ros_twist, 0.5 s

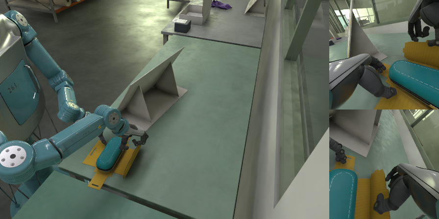R 572 -151 72, -7 -15 -99, 86 49 -14, 28, tips 16 17 107, 17 75 107, 7 44 74. L 468 -53 18, 35 -33 -88, -76 -64 -7, 63, tips 17 -10 125, 21 -88 126, 4 -87 124. Base. Camera 672 -751 799, 3 75 -66, 100 -3 1

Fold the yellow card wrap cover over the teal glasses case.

right_twist: {linear: {x: 0.008, y: -0.010, z: 0.024}, angular: {x: 0.00, y: 0.00, z: 0.00}}
right_gripper: {position: 0.029}
right_thumb: {thumb_x: 0.000, thumb_y: 0.000, thumb_z: 0.000}
right_index: {index_x: -0.001, index_y: 0.004, index_z: 0.002}
right_middle: {middle_x: 0.000, middle_y: 0.000, middle_z: 0.000}
left_twist: {linear: {x: 0.000, y: 0.000, z: 0.000}, angular: {x: 0.00, y: 0.00, z: 0.00}}
left_gripper: {position: 0.068}
left_thumb: {thumb_x: 0.000, thumb_y: 0.000, thumb_z: 0.000}
left_index: {index_x: 0.000, index_y: 0.000, index_z: 0.000}
left_middle: {middle_x: 0.000, middle_y: 0.000, middle_z: 0.000}
cmd_vel: {linear: {x: 0.000, y: 0.000}, angular: {z: 0.000}}
